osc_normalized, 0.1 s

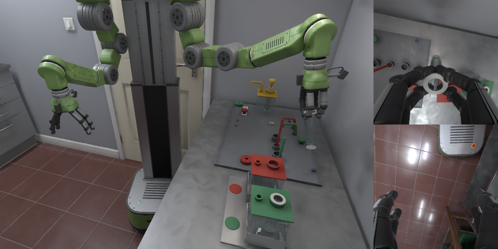R 374 -265 972, 0 0 -100, 0 100 0, 126, tips 18 -74 147, 18 74 147, -18 74 147, -18 -74 147. L 472 619 1103, 15 14 -98, 98 -13 13, 0, tips 20 6 144, 18 -8 143, -18 -11 145, -18 10 145. Base. Camera 1124 243 1454, -85 -4 -52, -4 100 -1

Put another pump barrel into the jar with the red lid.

[0.000, 0.000, 0.000, 0.000, 0.000, 0.000, -1.00, 0.000, 0.000, 0.000, 0.000, 0.000, 0.000, 0.000, 0.000, 0.000, 0.000, 0.000, 0.000, 0.089, -0.141, -0.012, -0.039, 0.053, -0.097, 1.00, -0.001, 0.006, 0.005, 0.000, 0.000, 0.000, 0.000, 0.000, 0.000, 0.000, 0.000, 0.000, 0.000, 0.000, 0.000]
